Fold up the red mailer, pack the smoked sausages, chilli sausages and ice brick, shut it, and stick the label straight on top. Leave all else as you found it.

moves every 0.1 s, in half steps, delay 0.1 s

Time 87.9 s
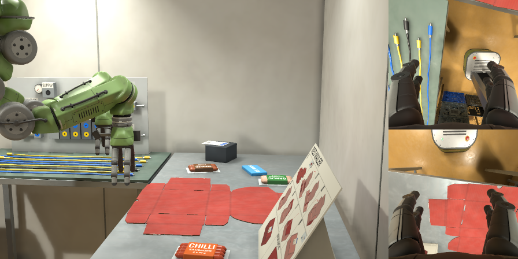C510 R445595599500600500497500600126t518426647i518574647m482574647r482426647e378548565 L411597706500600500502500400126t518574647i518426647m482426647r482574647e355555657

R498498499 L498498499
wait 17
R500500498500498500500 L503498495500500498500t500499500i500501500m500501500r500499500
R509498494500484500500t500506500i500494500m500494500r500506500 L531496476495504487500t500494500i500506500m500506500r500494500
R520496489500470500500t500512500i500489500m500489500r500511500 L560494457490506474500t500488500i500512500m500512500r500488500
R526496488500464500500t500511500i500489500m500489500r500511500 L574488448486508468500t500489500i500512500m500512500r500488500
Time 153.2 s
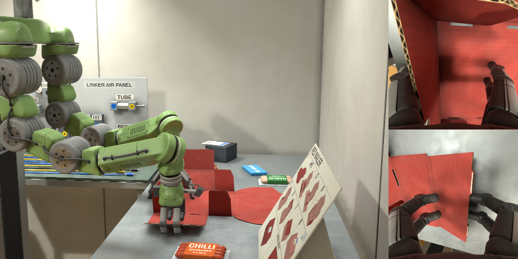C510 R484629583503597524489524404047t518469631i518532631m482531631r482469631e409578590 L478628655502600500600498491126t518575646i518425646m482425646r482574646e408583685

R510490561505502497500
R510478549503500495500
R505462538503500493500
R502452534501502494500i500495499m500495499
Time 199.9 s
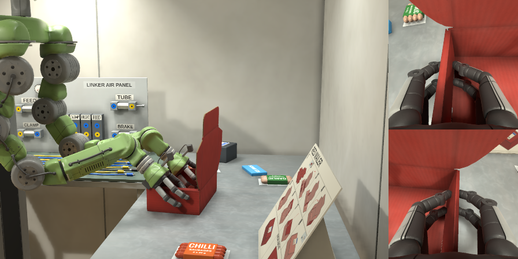C510 R489620615574564481484490402007t519492643i518515645m482511641r482481643e373594602 L504625675574566492480511403004t519503643i518484645m482485643r482507639e385594697

hold
hold
hold
R502546501t499505498i500481493m500499500r500497501
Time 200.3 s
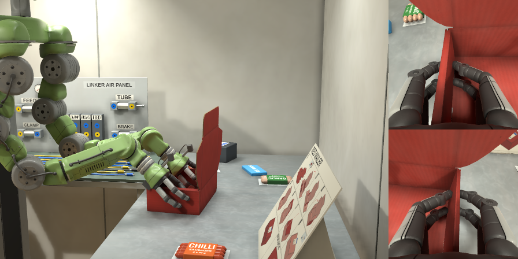C510 R489621615574565481484490402006t519493643i518515645m482512641r482482643e373594602 L504625675574566492480512403004t519503643i518484645m482485643r482507639e385594697

R502552501t499504499i500483494m500501501r500495501
R500556502t499503500i500485496m500502502r500494502
R500556502t499502500i500486496m500503502r500494502
R502554500t500501500r500495501
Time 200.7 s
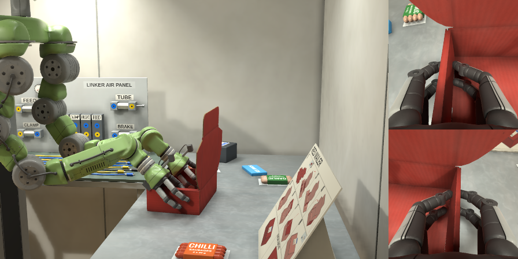C510 R489622615572567482484490402006t519493644i518516646m482513643r482478644e374594602 L504625675574566492480511403004t519503643i518484645m482485643r482507639e385594697

R504550499493496497500t500499500i500486496m500502501
R504548499491492496500m500502500r500497500
R503550497491490496500
R503552497492490494500i500486495m500502500
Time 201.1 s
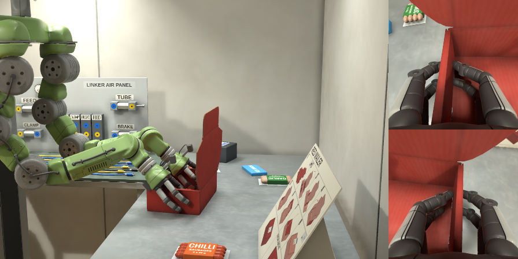C510 R489623615570569481486488402008t519494644i518517647m482515644r482473645e375593603 L504625675574566492480511403004t519503643i518484645m482485643r482507639e385595697

R503554497492490494500
R508506500500500502500i500485495
hold
hold
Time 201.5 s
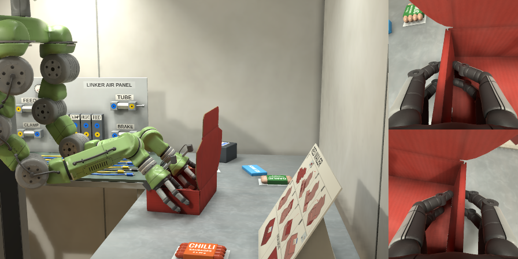C510 R488624615566572481487486402008t519493644i518517647m482517644r482473645e377593603 L504625675574567492480511403004t519503643i518484645m482485643r482507639e385595697

hold
Ri500489497
R506508507497496495500
R508520508493492487500
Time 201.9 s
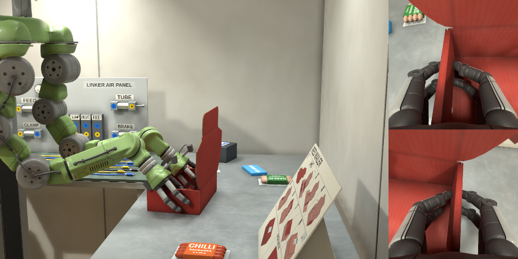C510 R489624615568571481487487402007t519492644i518515646m482517644r482472645e376593603 L504625675574566492480511403004t519503643i518484645m482485643r482507639e384595697

R511530510491488481500r500499500
R508534508i500487495
R505536505494496491500
R509506502500500500500i500483494 L494558501
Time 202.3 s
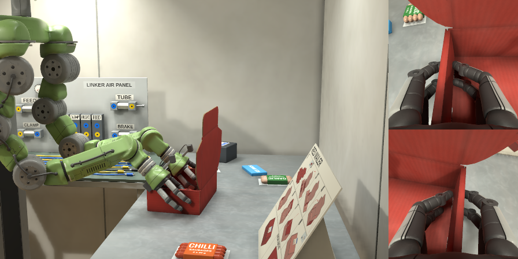C510 R490623616572567483491485402011t519493644i518520648m482517644r482472645e374593602 L504625675574566492480512403004t519503643i518484645m482485643r482507639e385594697

R509506502500500500500
hold
hold
hold
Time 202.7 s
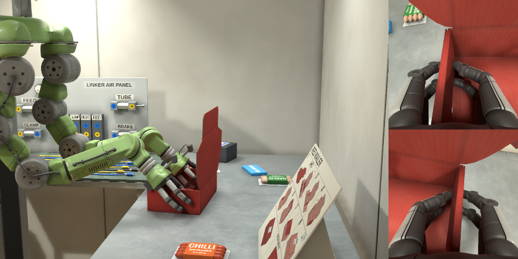C510 R490623615570569483490486402009t519493644i518518647m482517644r482472645e375593603 L504625676574566493480511403004t519503643i518484645m482485643r482507639e384595697

hold
R506514507497498495500
R503528503494498491500
R501532504492498492500
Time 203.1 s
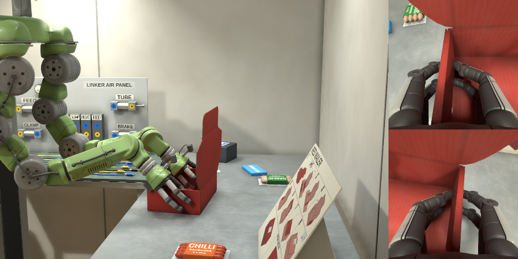C510 R490623615572568483490486402009t519493644i518518647m482517644r482472645e374593602 L504625676574566493480511403004t519503643i518484645m482485643r482507639e384595697

R501534504
hold
hold
R502534501
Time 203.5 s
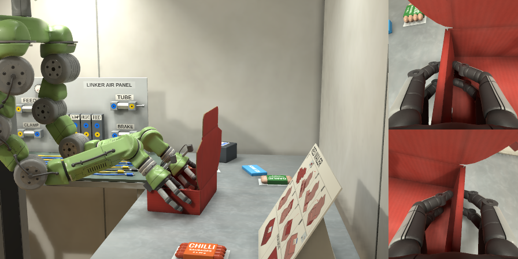C510 R490623615571568482491484402009t519493644i518518647m482517644r482472645e375593602 L504625676574566493480512403004t519503643i518484645m482485643r482507639e384595697

R502538501t500499500
R502542501
R502546501
R502548501
R502550500
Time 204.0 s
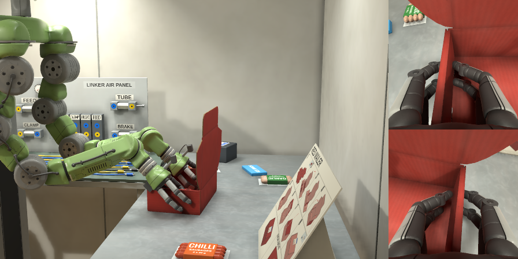C510 R490623615571568483491485402011t519492644i518519647m482517644r482472645e375593603 L504625676574566493480512403004t519503643i518484645m482485643r482507639e385595697

R502552500
hold
hold
hold
R502552500493500487500
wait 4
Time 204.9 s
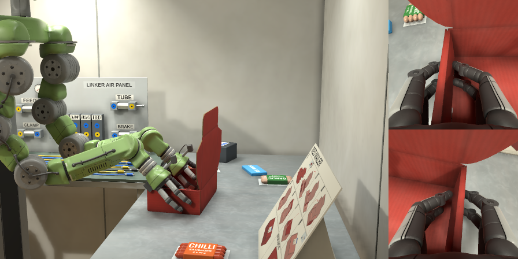C510 R490623615571569483492485402011t519492644i518519647m482517644r482472645e375593603 L504625676574566493480512403004t519503643i518484645m482485643r482507639e385595697

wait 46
R501542498t500502500i500482494m500499500r500502500 L492546502t500493497i500519493m500510497r500503502
R503532495t500504498i500478492m500495498r500506499 L492532500t500494498i500518494m500509498r500505503
R503522493t500505498i500478492m500494498r500506499 L492518500i500517494m500508498
R504516493495498487500r500505499 L491508498i500516494m500508498r500506503
R512514491495492489500 L489506496494504499500t500495498m500508498
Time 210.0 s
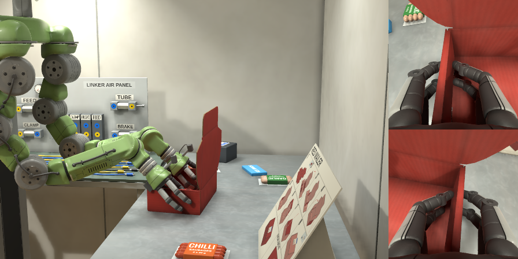C510 R490623615571568482491484402006t519495643i518517647m482513642r482477644e374594602 L504625676574567492480511403004t519503644i518483646m482485643r482508640e383595697

R522514487495486489500 L488506495494502499500
R529514485498480490500 L488506493496502501500t500496498i500517494r500503501
R531514482498480490500i500483493 L486506491496502501500
R531514482498478490500t500505498 L486506491t500498499
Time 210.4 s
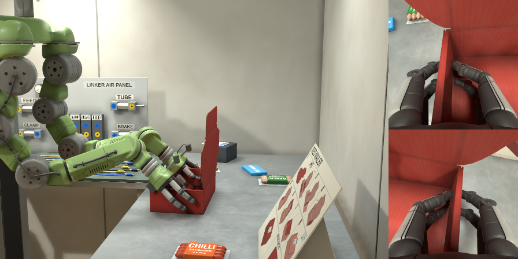C510 R494623614573567487498483401005t518493644i518514646m482511642r482478644e376593602 L502625676575566497486511402005t519502643i518480646m482483644r482509641e382595697

R527514483500478492500i500485494 L486506493492508502500m500510497
R517514486t500505498i500484493
R510514491 Lm500511496
R505514495498496492500i500488494
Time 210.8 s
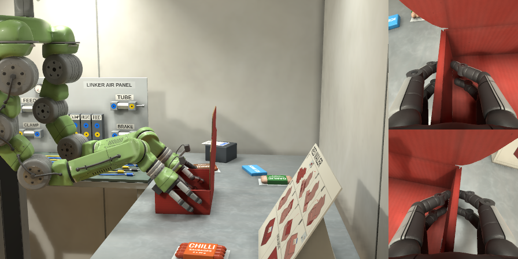C510 R498623612574567494507483402005t518490645i518511645m482511642r482478644e377593602 L501625675575566500490512401006t519501643i518479647m482482644r482510641e382595697

Lt499500500
Rt500506498i500491496 Lt499500500i500516495m500509497r500501501
R505512495t500502499i500497499 Lt501500500i500506499m500503499r500501500
R505510495t500499500i500501500m500501500r500499500 L491504496t501500500i500499500m500499500
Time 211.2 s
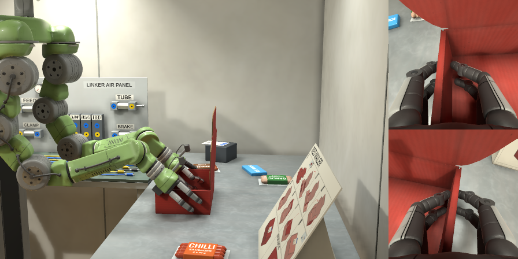C510 R498623612575566495508483402005t518489645i518510645m482511642r482478644e377593602 L501625675575566500490512401007t518501643i518478647m482482644r482510641e382595697

R503508495t500499500m500502500r500498500 L491502498t501502500r500502500
R501506496t500499500i500502500m500503500r500498500 L494500501t500503500i500500499m500500499r500502500
Rt500499499i500503500m500503500r500498500 L495498503t500503500i500501499m500500499r500503500
R499504496t500494500i500508501m500507502r500494501 L495496503t500508501i500499499m500497500r500507502
